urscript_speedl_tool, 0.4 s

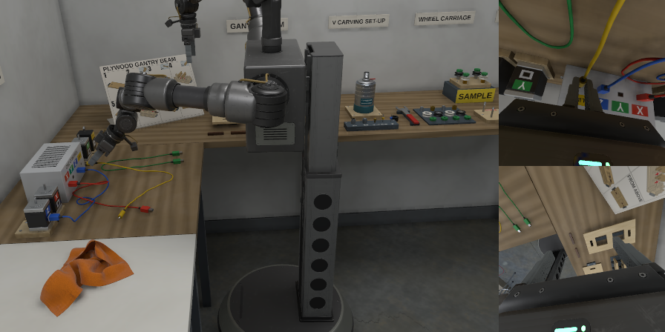R -255 464 1925, 0 100 0, 2 0 100, 110. L -584 728 1496, -69 72 -4, 5 0 -100, 12. Base. Camera 1628, -1 45 89, 100 3 0

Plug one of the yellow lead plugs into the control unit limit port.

speedl(in_tool([0.000, 0.000, 0.000, 0.00, 0.00, 0.00]), a=5) # right
rq_move(0) # right
speedl(in_tool([-0.001, -0.001, 0.005, 0.00, 0.01, 0.00]), a=5) # left
rq_move(255) # left
set_base([0.000, 0.000, 0.000])
